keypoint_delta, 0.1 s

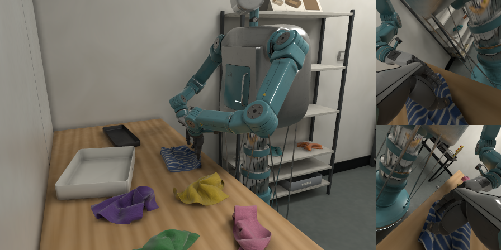R 9 494 1333, -1 100 -2, 50 -1 -86, 37, tips 15 21 125, 21 72 126, 4 75 125. L 38 495 1207, -2 100 1, -3 1 -100, 38, tips 15 -21 124, 21 -73 125, 4 -75 125. Base. Camera 532, -1 29 96, 100 2 0

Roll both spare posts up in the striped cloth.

R497509503505501493501500501t500500500i500500500m500498500 L499509495502500509502498500t500500500i500500500m500502500 B500500500
